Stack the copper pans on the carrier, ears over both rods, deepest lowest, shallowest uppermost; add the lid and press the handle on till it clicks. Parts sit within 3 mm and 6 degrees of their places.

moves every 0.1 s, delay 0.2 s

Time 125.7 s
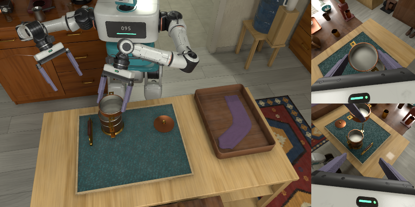C550 R397713459542582461431500427128e328696536 L450715422474577442409500542110e535691471

L494518511
L498511503500500500500
hold
hold
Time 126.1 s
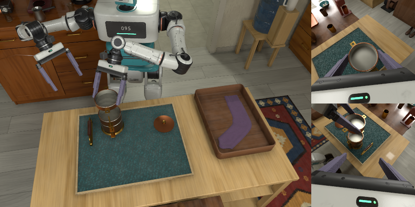C550 R397713459542582461431500427128e328696536 L442721436476578442408500538110e529694470

hold
L500508501
L500517501
L500518501
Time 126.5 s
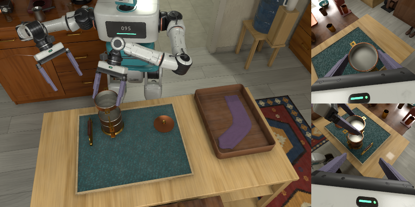C550 R397713459542582461431500427128e328696536 L442722436476578442408500538110e529694470

L501514500
L500511501
L500510500
L500513500
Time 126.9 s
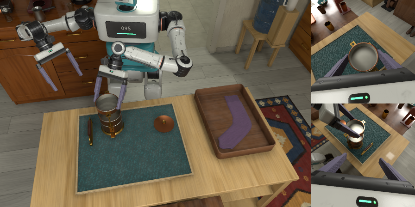C550 R397713459542582461431500427128e328696536 L442729436476578442408500538110e530698471

L500518500
L500519500
L500517500
L501513501
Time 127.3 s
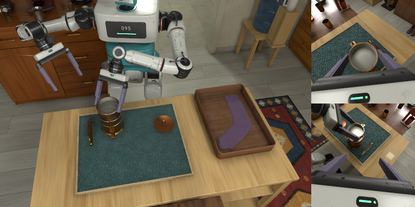C550 R397713459542582461431500427128e328696536 L442735436476578442408500538110e531702472

L500508501
hold
L500501500
hold
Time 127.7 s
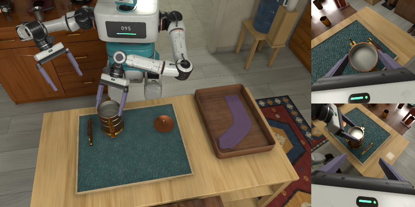C550 R397713459542582461431500427128e328696536 L442741437476578442408500538110e532705472

hold
L500501500500500500512
hold
hold
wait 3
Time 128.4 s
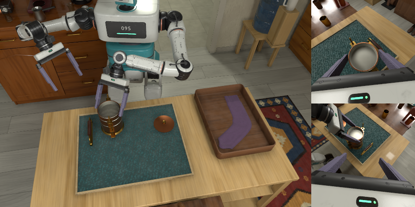C550 R397713459542582461431500427128e328696536 L442742437476578442408500538122e532705472

L501495502500500500506
L503485506
R506501499 L505477510
R517504498500499500500 L507474511
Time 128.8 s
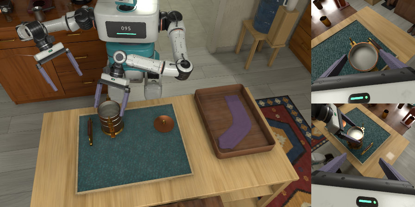C550 R397713459542582461431500427128e328696536 L442740437476578442408500538128e532705472

R529507496 L514473508
R540510495500498500500 L524473504
R548511494499498499500 L534476501501501499500
R551511493499498499500 L542480498
